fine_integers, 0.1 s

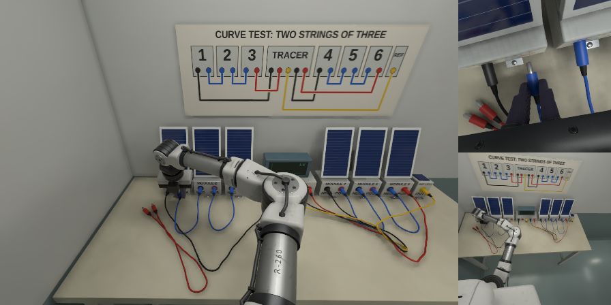R 841 184 48, 26 0 -97, -1 -100 0, 14. Base. Head 0 30. Camera 260 0 567, 87 0 -50, 0 -100 0
84147,18368,4810,-31145,193,-4046,1378,0,0,0,-1,5225

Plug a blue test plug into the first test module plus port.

84347,18368,4810,-31142,175,-4045,0,-2,0,0,17,5238
